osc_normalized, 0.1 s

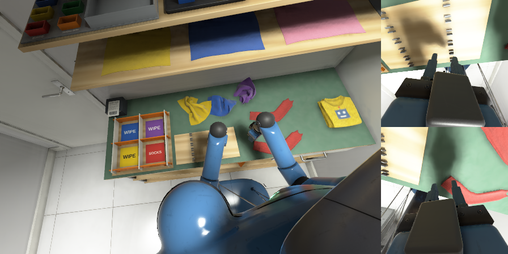R 400 -100 98, 0 0 -100, 53 -85 0, 35. L 386 107 97, 0 0 -100, -32 -95 0, 36. Base. Camera 112 180 1044, 39 6 -92, -10 -99 -11

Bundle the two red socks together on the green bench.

[0.000, 0.000, 0.000, 0.000, 0.000, 0.000, 0.26, 0.000, 0.000, 0.000, 0.000, 0.000, 0.000, 0.24, 0.000, -0.170, 0.002]
